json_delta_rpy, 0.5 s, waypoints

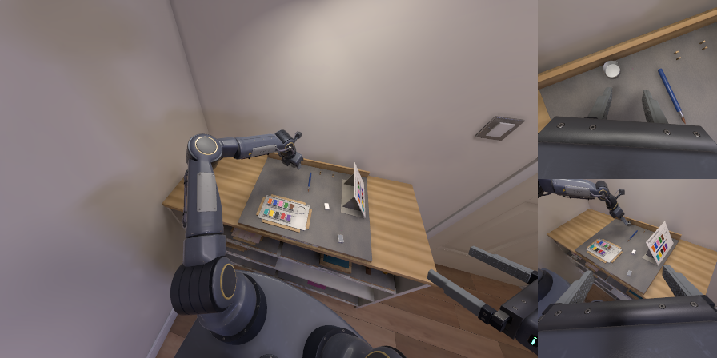R 291 -250 347, 59 64 -50, 73 -68 0, 110. L 684 198 87, 44 -14 -89, -31 -95 0, 47. Base. Camera 43 34 715, 60 28 -75, 43 -90 0

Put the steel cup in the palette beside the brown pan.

{"right": {"position": {"x": 0.0, "y": -0.4, "z": -0.1}}, "left": {"position": {"x": 61.2, "y": 15.2, "z": -13.6}, "rotation": {"roll": -0.4, "pitch": -0.6, "yaw": 25.8}}, "base": {"forward": 0.0, "left": -0.1, "turn_left": 0.0}}
